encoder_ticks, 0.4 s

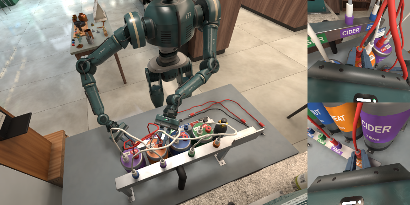R joints 16 71 -53 80 154 -28 -100, 447 -403 69, 59 52 -61, 65 -76 -2, 16. L joints 51 -15 -72 55 2 -34 47, 561 -258 203, 69 -58 -43, -65 -76 0, 16. Torso joints 476. Base. Camera 869 -317 868, -63 11 -76, 30 95 -10
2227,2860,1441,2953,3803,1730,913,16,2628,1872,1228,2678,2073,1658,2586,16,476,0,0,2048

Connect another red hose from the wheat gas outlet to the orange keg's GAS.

2222,2816,1456,2900,3735,1702,950,0,2632,1845,1220,2590,2105,1682,2571,0,474,0,0,2048
